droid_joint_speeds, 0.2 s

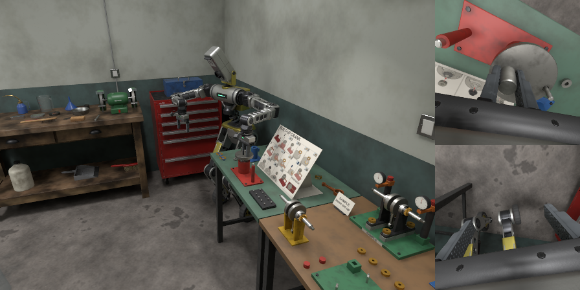R joints 66 50 -72 122 -103 98 -111, 361 -179 99, 0 0 -100, 0 -100 0, 110. L joints 78 76 -74 71 -94 93 -17, 420 554 143, 0 0 -100, -20 -98 0, 23. Torso joints 376. Base. Camera 1559 1619 850, -60 -70 -39, -75 66 -2

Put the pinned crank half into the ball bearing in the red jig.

[0.00, -0.01, 0.00, -0.01, 0.00, 0.01, 0.00, 0.00, -0.03, -0.01, -0.01, -0.05, 0.01, -0.05, -0.04, 0.92, -0.001, 0.000, 0.000, 0.00]
